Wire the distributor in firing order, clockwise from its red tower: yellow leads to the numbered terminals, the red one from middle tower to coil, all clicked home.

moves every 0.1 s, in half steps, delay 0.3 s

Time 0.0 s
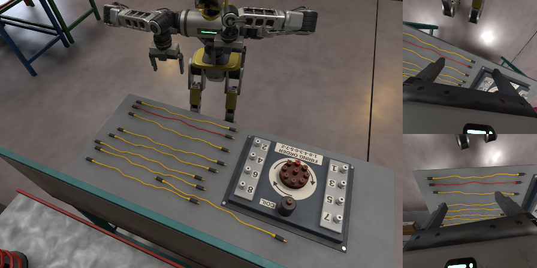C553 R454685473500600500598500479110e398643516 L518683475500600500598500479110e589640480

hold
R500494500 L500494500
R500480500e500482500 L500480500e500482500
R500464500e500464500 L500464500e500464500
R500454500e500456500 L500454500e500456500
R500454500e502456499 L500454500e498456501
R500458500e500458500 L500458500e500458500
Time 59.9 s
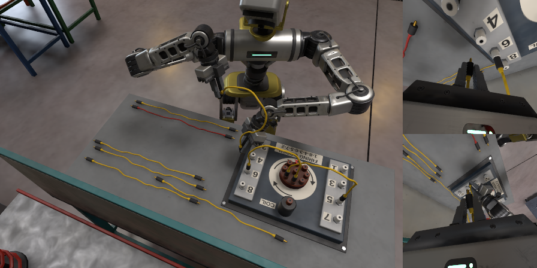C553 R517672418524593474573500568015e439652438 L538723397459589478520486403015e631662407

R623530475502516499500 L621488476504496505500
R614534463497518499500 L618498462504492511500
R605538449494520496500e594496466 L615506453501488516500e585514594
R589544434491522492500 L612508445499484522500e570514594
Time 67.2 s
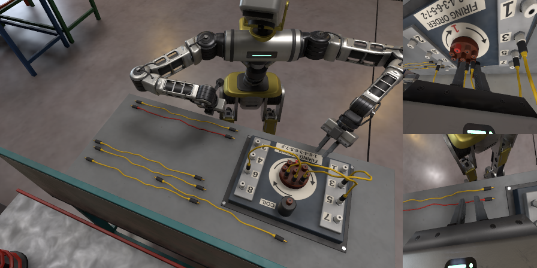C553 R497719445515586548596499471021e428675456 L596715381453582468557500418021e675664447

R400550559509470501500 L444504517499504498500e481496462
R400548561506470500500 L444502517e475494458
R399546562506470500500 L443502517502504499500e473494457
R399542562507468502500 L441502520502506499500
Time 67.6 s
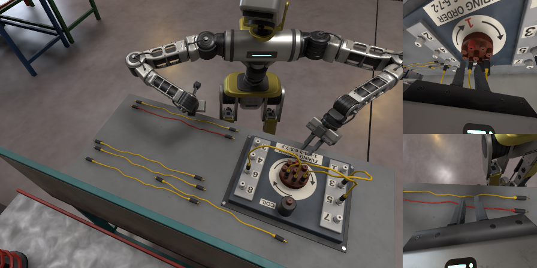C553 R472731459503581558600500495021e422671475 L582716385452582469554500416021e671664440

R396538561505464503500 L441502520501506497500
R391530558505458503500 L439502521501506497500
R388520555505454503503 L435500520501506497512
R385508547508450504500 L433500521501506497500
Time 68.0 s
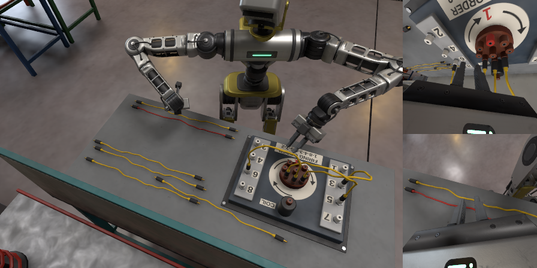C553 R449740473487578561598500521021e421663491 L569717389452583472551500414021e664663430

R383498542508446506503 L433500521501506497525e448496452
R383488534508442506500e518454547 L429500522502506499500e440492453
R381482530508440506503e523452549 L426498525502506499512
R382480525507440508500 L419498528500508500500
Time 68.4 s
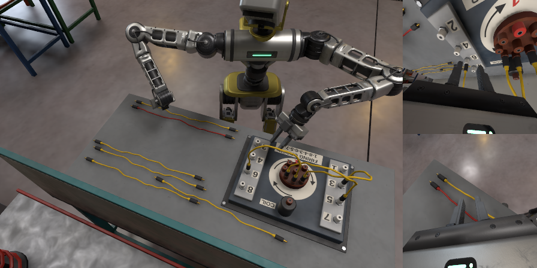C553 R423741483462574556583500557027e424653501 L554717394452584475547500412046e653663419

R389480523508442510503 L410498526498508501513
R415494516504454507500 L410500526499508503500
R444512509501468504503 L419498523499508504513
R471522501501484504500 L443496513498508507500
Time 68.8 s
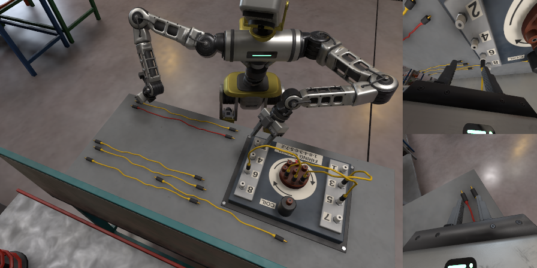C553 R398737489437568538551500586033e429642510 L535716400451584478542500409071e636663409

R491526499501494502500 L470498504498506507500
R500516500 L489500499
L498498501
R500500500
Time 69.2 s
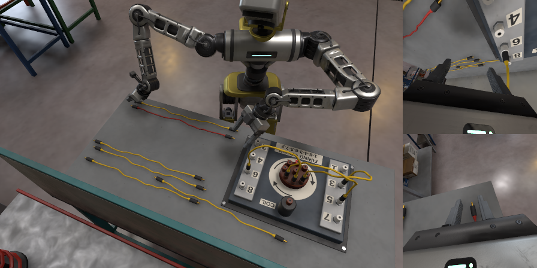C553 R393741490432566531541500591036e428642509 L524716402447582479538501407084e625665405

hold
R499504498500500500494
R501516497
R503530497
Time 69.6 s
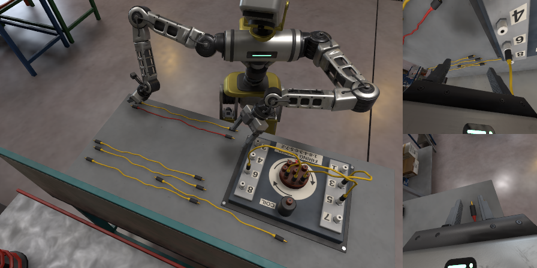C553 R393742490432566531541500591036e428642508 L524716402447582479537501407084e625665405

R505540496
R504542499497500499500
R502542499
R502538499
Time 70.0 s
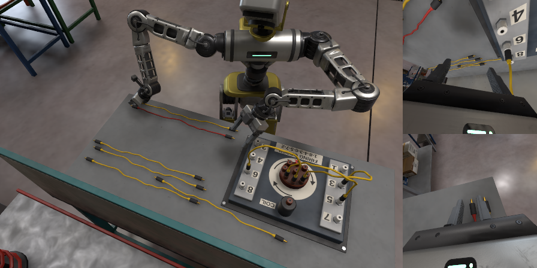C553 R393749489432567531541500591030e426647505 L524716402447582479537501407084e625665405

R501528497
R502518499
R500510500
R500502500500500500470
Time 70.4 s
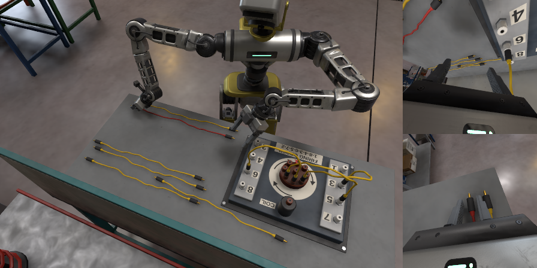C553 R394756489432567530541501591030e424653501 L524716402447582479537501407084e625665405

hold
hold
hold
R500498500
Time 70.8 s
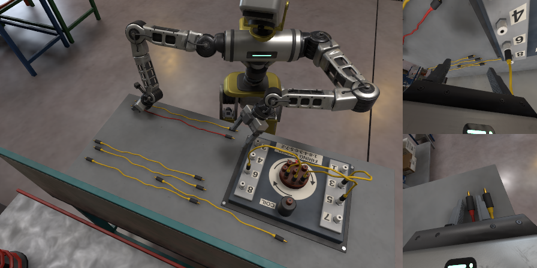C553 R394757489432567530541501591015e423654500 L524716402447582479537501407084e625665405

R501488497
R504474494
R518454479499506496500e511476526
R535440461497512492500e513476532
R551434445495516491500e510486524
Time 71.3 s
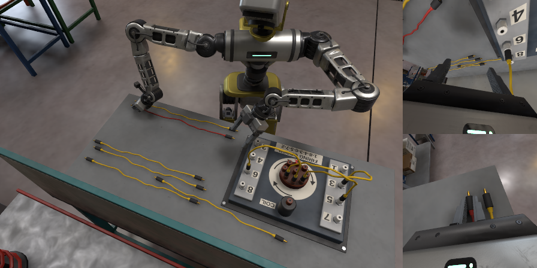C553 R395753488433567530541500591015e424651501 L524716402447582479537501407084e625665405

R562432433494518489500e505498515
R566432427494518487500
R566434427490518484500
R566434427487516481500 L500500500
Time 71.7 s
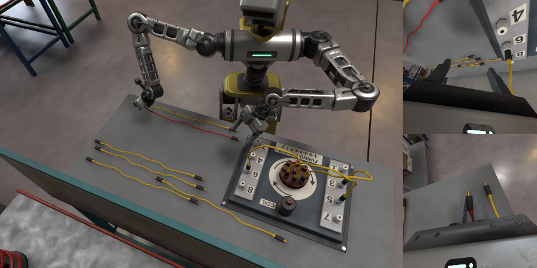C553 R407738475442574535552501585015e426648507 L524716402447582479537501407084e625665405

R568432426484514478500
R568432426481510475500
R568432426476504468500
R567432429469498460500
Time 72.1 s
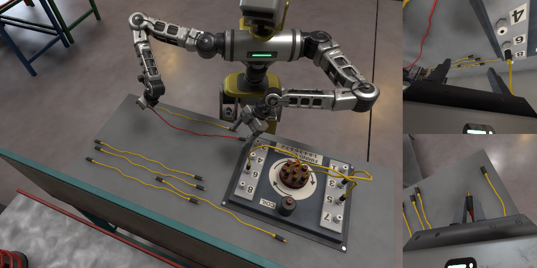C553 R421722459458585532561501579015e425651507 L524716402447582479537501407084e625665405

R563430432466494455500e503514514
R558430434461488448500e505516521
R552430436459484442500e505518521
R550428436461482441500e501516510
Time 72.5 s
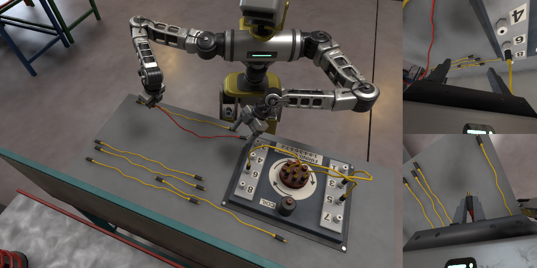C553 R434709445482597514560500580015e425654508 L524716402447582479537501407084e625665405

R550424435466482442500
R550418430469486447500
R551414428476492455500
R550412428483500470500
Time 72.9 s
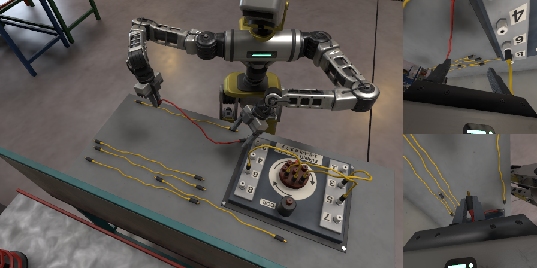C553 R446693431525596486549500587015e425658509 L524716402447582479537501407084e625665405

R547416433489506480500
R545424440494510489500
R540432449496512495500 L500502500
R534440457499516498500 L495510497
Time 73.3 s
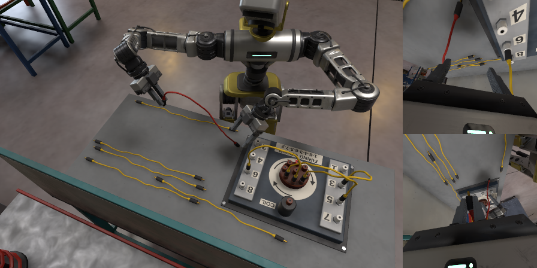C553 R456673416548584474548500588015e422661494 L524716402447582479537501407084e625665405

R531450466501518502500 L488520496e484508497
R526464476504518505500 L477538493498500501500e477520495
R520476489504520507500 L465556491e466534494
R510492503504520507500 L456572489e452542495
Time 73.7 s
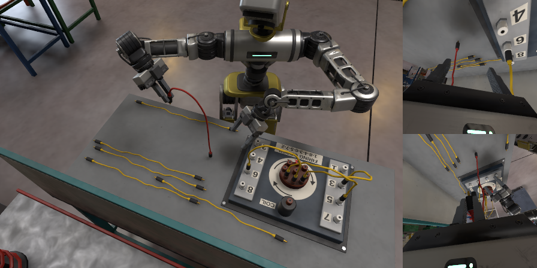C553 R465660406546583468557500582015e422661476 L523718402447582479537501407084e623666405

R501508515504514505500 L451578487
R496512514503508501500 L456574488
R497508510503504501500 L463564489
L474544492
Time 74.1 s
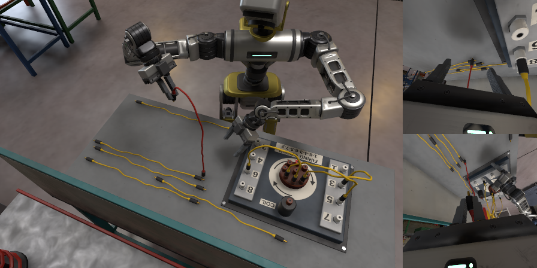C553 R467658406537586465568501574015e422660472 L514733399447582479537500407084e614675404

L486526496
L493512498
hold
hold
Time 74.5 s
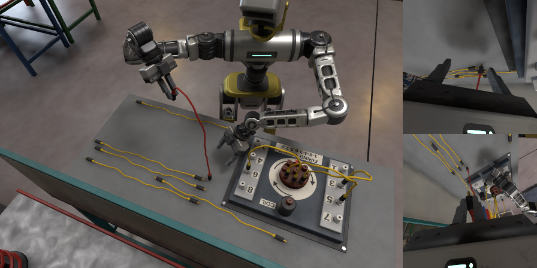C553 R467659407536587466569500572015e422660473 L508743397446582479537500407084e607682405

hold
hold
R500500500500502500500
hold
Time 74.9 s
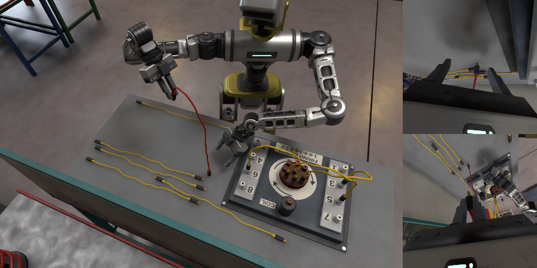C553 R467659407536587466569500572015e422660473 L507744397446582479537500407084e607682405

L497504492498496501490
L489512480498490501500
R500500500 L480518471499486503490
L474520467497484503500
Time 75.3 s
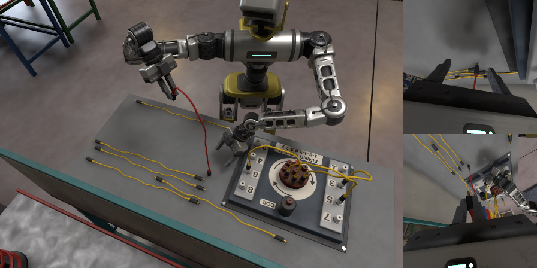C553 R467659407535587465570500572015e422660473 L507745396447581477539499408074e607682405

L473520463497484503491
L469520464499486503500e460510507
L468516469499490503491
L470514474498494501500
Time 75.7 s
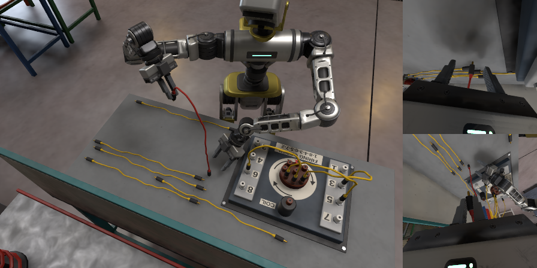C553 R467659407535587465570500572015e422660473 L501749388448580469550499413056e601687406

L475512481498498501491
L481506487
L489502493500500500494
hold
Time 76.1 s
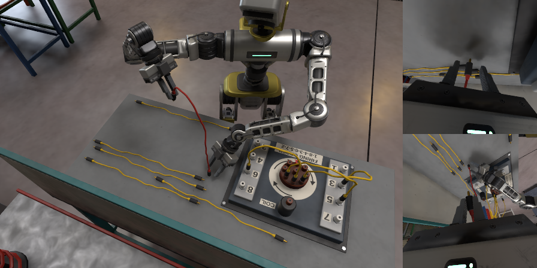C553 R467659407535587465570500572015e422660473 L495752383449579467553499415038e593688408

L500500500500500500468
L502500499
hold
hold
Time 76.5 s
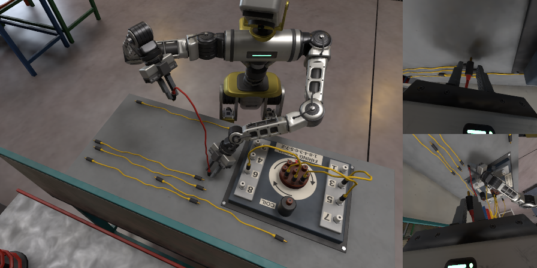C553 R467659407535587465570500572015e422660473 L494752383449579467553499415016e591688408

R498504494499498498500
R495514485 L500496500
R488530466499496498500 L500490500
R483546444497492499500 L500484500
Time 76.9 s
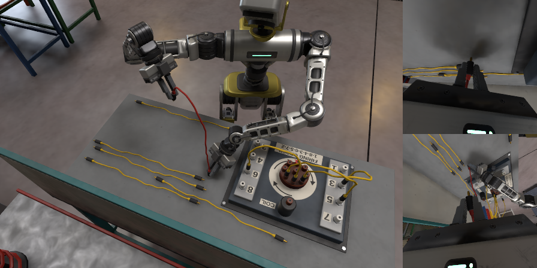C553 R466659406536586465569500572015e422660473 L494752383449579467553499415015e591688408

R488562426495490497500 L500480500
R495574411494488494500e506516468 L503472501500498500500
R511576403492486490500e509518457 L507464502500496500500
R534572402490486489500 L514460504500496500500
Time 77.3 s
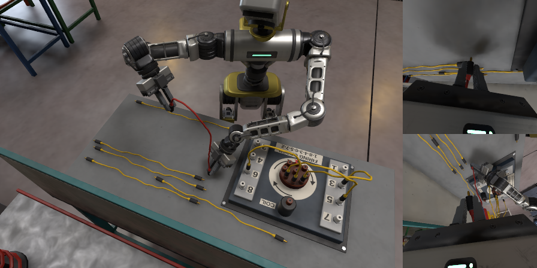C553 R464671393540585466564500577015e423663470 L494748383449579467553499415015e592687408

R561564407487488487500 L527456506501490497500
R586552416489488485500 L541448507501484497500
R599544424488486483500 L555444513503480497500e542466488
R606540428488486483500 L568442515503476497500e547462488
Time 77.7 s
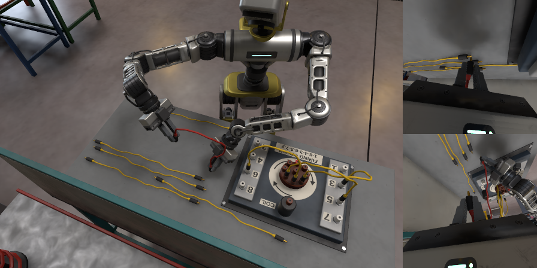C553 R471685374550579466557500582015e426668458 L498740383451580465557499418015e595683406

R607542430490486484500 L577442514503472497500e550464491
R602544427490486484500 L583442514505468496500e553468495
R597546425493486485500 L584442512505466496500e546466497
R594550424494486487500 L580442507503466497500e544466500
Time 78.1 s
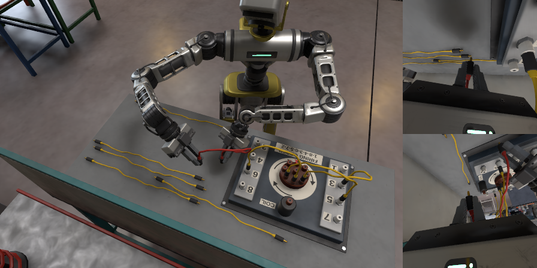C553 R496696356565569467546500589015e436676442 L514726387461582457573499432015e606675403

R593548426495486491500 L581444502504464499500e541468503
R594544430496486493500 L583448497502462499500e542468505
R602534440497486497500 L587456489502460499500
R609520453501486502500 L595464482504456499500
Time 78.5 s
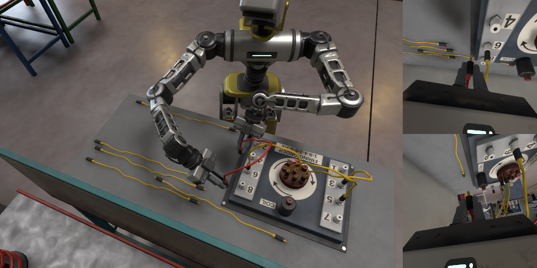C553 R516707340574561472536500593015e454682426 L532713388474583451589500454015e616668403

R616502473501488510500 L603474480504452499500
R621484495503492516500e602454470 L609490478504452499500
R618470513504494518500e580452481 L604506490504454499500
R608466527505496520500 L594520510502458499500
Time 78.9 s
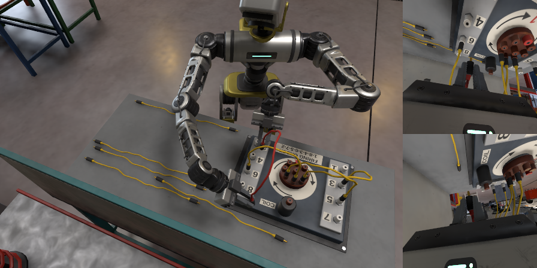C553 R537711332575563479527500596015e480679414 L551706385490584447598500481015e628664406

R586478530504498518500 L577528516497464499500
R559494524503498514500 L558532503496474499500
R534514514503498508500 L541534478497484499500
R517526507 L529530448499492498500e518510511
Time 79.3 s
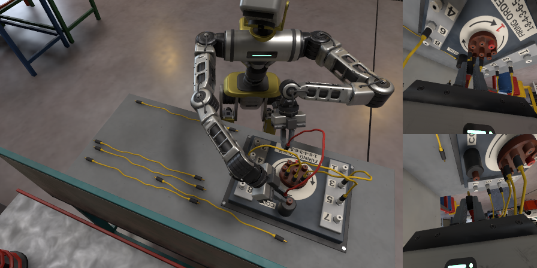C553 R562705337565575484523501597015e495671411 L573711385508584447599500515015e640666411

R507528502501500502500 L519524439e511502507
R500520500 L511516452498500501500
R501512502 L506506473
L503502490
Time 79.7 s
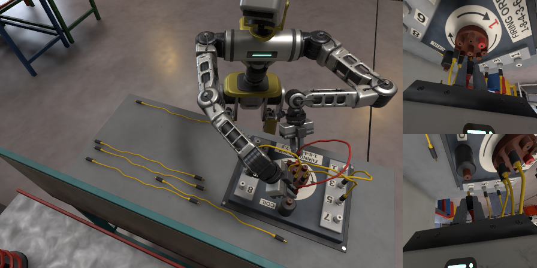C553 R565710338563577485523500597015e499672411 L579717375512584447598499521015e644668413

hold
hold
hold
hold
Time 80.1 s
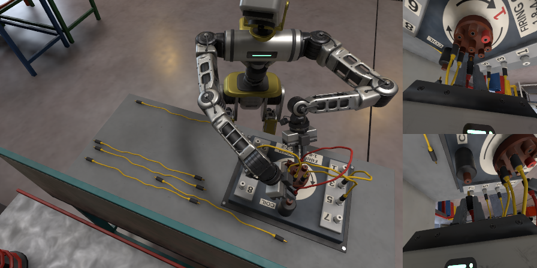C553 R565711338562577485523500597015e499673411 L580717373511584446598500521015e645669413

hold
hold
R503516501501500497500 L497510497
R503530503503500495500 L496522495498500501500
R503532503 L497526497
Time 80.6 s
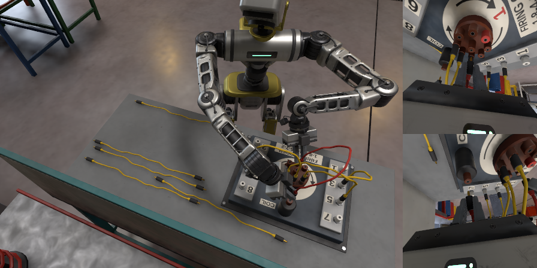C553 R565712338563576485523500597015e499673411 L580718373511583446598500521015e645669413

R500524500 L498524501
R500522500 L501522502
R503520501 L501520502
R502512499 L500512500
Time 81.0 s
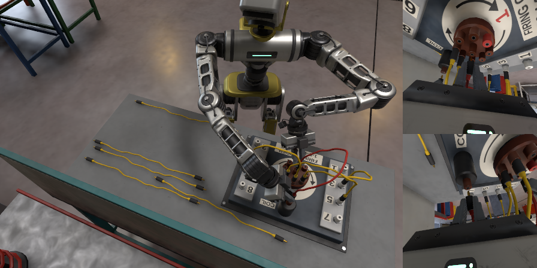C553 R566718339564575486523499597015e499676412 L579723372511583446598501521015e644671413

R500508500 L500508500501500502500
hold
hold
hold
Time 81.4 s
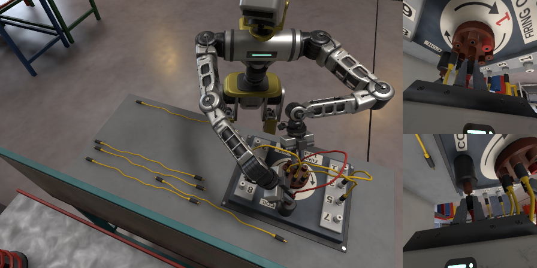C553 R566719339565575486523499597015e500677412 L580724372511583445598501521015e645673414

hold
R500518500 L498516501
R500530500 L498528501
R502536499 L498534501
R502536499 L498534501
R502538499 L500536500
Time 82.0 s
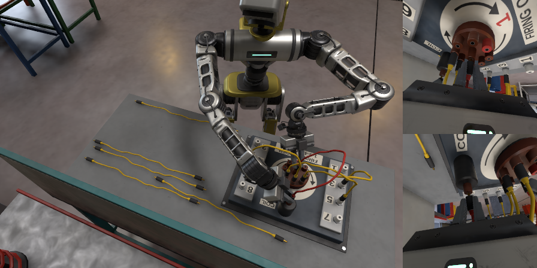C553 R566721339565574485523499597015e500678412 L580726372511582444598501522015e644674414

hold
R501526497 L497518499
R501516497 L499506498e502492499
R502508499 L499500498
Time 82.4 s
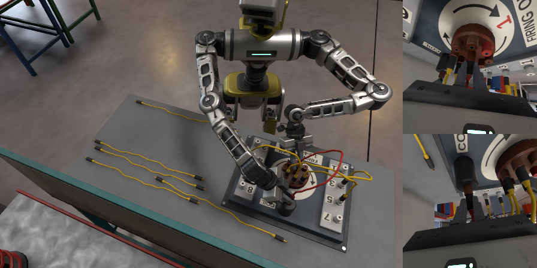C553 R566721339566574485523500597015e500679412 L580727373512581443598501522015e644675414

R502504499 L499496498
R502502499 L498494501
hold
hold
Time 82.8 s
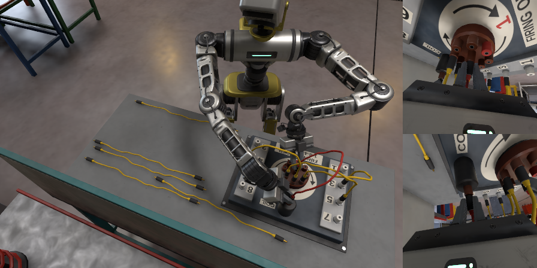C553 R566721339565575486523499597015e500679412 L580727372511583445598501521015e644674414

hold
hold
R502512499
R502524499
R500532500
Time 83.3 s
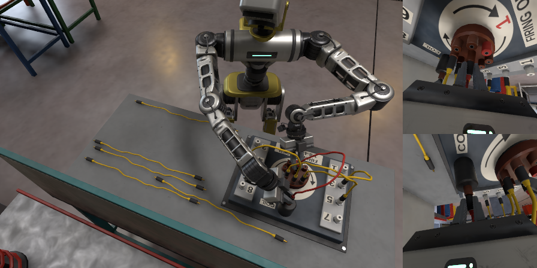C553 R566721339564575486523498597015e500678412 L580727372511583445598501521015e644674414

R500538500
R502538499
R502534499
R502534499
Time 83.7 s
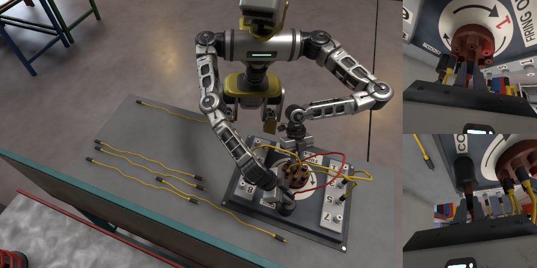C553 R566722339566574486523499597015e500679412 L580727372511583445598501521015e644674414

R502532499
R502520499
R502508499
R502502499
R502498499
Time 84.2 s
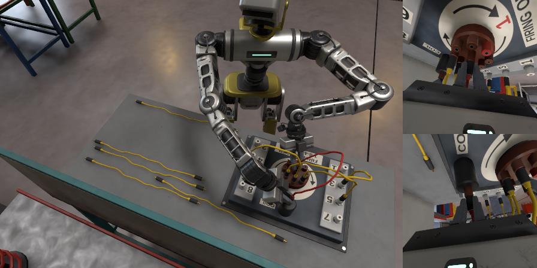C553 R566722339565574486523499597015e500679412 L580727372511583445598501521015e644674414

hold
hold
hold
R502498499501500502510 L498498501500500500510
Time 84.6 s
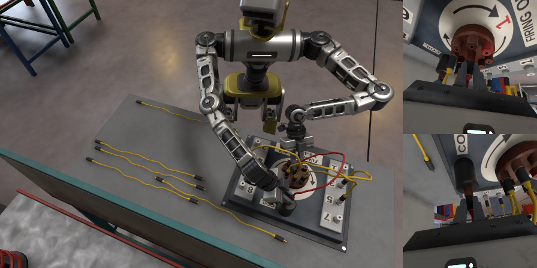C553 R566722339564575486523498597015e500679412 L580727372511583446598501521015e644674414

R502500499500500500506 L498500501500500500506
R500500500500500500500 L501502502
L503502503
R492498501 L501492508
R480498505e470498498 L498476518
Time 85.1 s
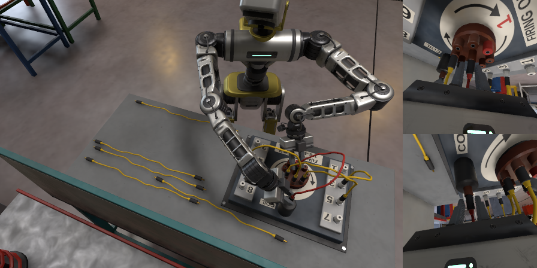C553 R566722339565575486523498597021e501679412 L579727372511583445598501521021e644673413

R457498510501500502500 L492452532
R434498516501498504500 L488434546500502500500
R407506523501496510500 L483436548500506500500
R386512526504496518500 L480448541502510499500e491470492
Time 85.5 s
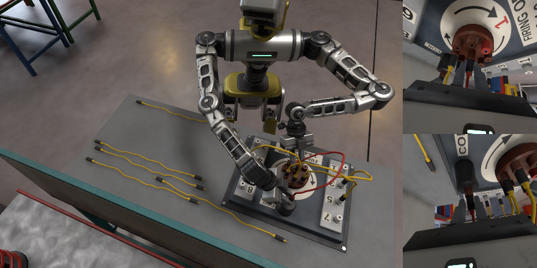C553 R563722340564576486523499597021e494679412 L579723375511583446598501521021e644671413

R375520530505494521500 L479464530502512499500
R372522535506494523500 L479480524502516499500
R372524541506496525500e417490530 L476494517502518499500
R371522544505496528500e420484533 L475500513503520501500
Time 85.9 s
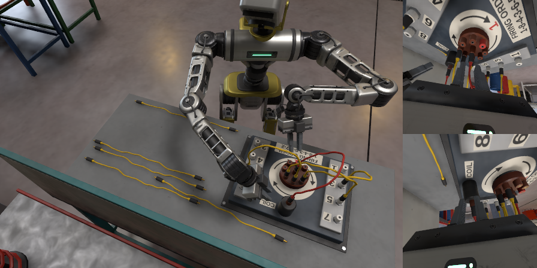C553 R541723345557582489521499598021e474680415 L575710385508583445599501515021e643665412

R373516549506498530500e424484538 L473506509503520501500
R377514554506500530500e428488543 L473510507502520499500
R378510558505502528500e430488549 L473512507502522499500
R378510563505504528500e433484552 L472514505500522500500
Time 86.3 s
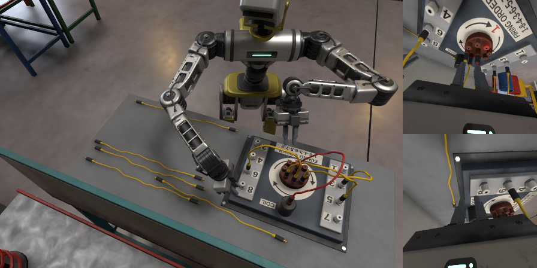C553 R509729355537593494518499598021e456678423 L569709389499584446600501500021e642665411

R380508564508506529500e440482554 L474514505500522500500
R380506564508506529500e447480554 L474514505502522499500
R380506564508506529500 L472514505502522499500
R381506566508506529500 L470512506500522500500
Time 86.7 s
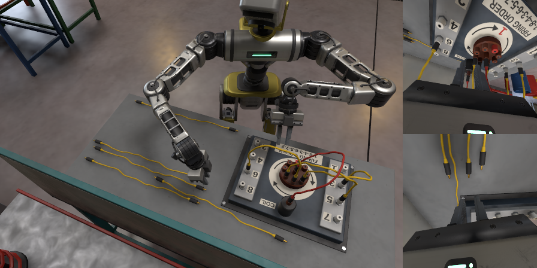C553 R485731367518598497520500598021e441674435 L564711390491584447599501485021e640666411

R380506564508506529500 L471510508500522500500
R378506563508506529500 L473510507500520500500
R378508563510506528500 L473508507501520502500
R378508563510508528500 L471506508501520502500
